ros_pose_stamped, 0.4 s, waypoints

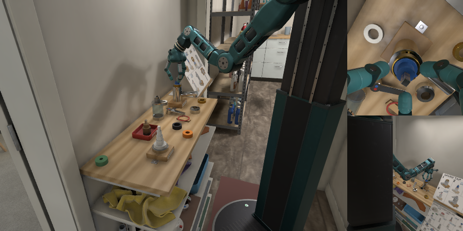R 235 -509 1057, 0 -4 -100, -76 64 -3, 43, tips 0 -31 153, 26 15 153, -25 14 152. Base. Camera 756 523 1381, -39 -82 -43, -90 44 -3
pose: {position: {x: 0.2350, y: -0.5092, z: 1.0571}, orientation: {x: 0.421, y: -0.907, z: 0.019, w: 0.009}}
gripper: {position: 0.0427}
thumb: {thumb_x: 0.0000, thumb_y: -0.0307, thumb_z: 0.1526}
index: {index_x: 0.0256, index_y: 0.0148, index_z: 0.1527}
middle: {middle_x: -0.0248, middle_y: 0.0143, middle_z: 0.1520}
base: {forward: 0.0000, left: 0.0000, turn_left: 0.000}

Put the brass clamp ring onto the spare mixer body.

pose: {position: {x: 0.1881, y: -0.4982, z: 1.1024}, orientation: {x: 0.435, y: -0.900, z: 0.013, w: 0.006}}
gripper: {position: 0.0609}
thumb: {thumb_x: 0.0000, thumb_y: -0.0387, thumb_z: 0.1525}
index: {index_x: 0.0335, index_y: 0.0192, index_z: 0.1526}
middle: {middle_x: -0.0336, middle_y: 0.0197, middle_z: 0.1530}
